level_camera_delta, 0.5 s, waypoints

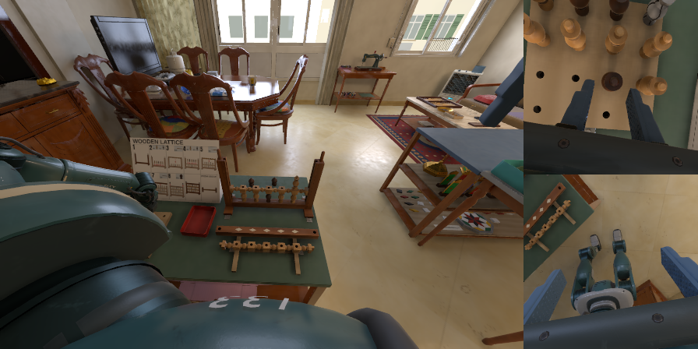R 306 73 156, 0 100 0, 86 0 -51, 110. L -471 576 417, -43 90 5, 15 2 99, 38. Base. Head 31 41. Camera 663, 0 65 76, 100 0 0

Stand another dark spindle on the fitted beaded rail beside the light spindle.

R500500500 L482541503501499499500 B500500500
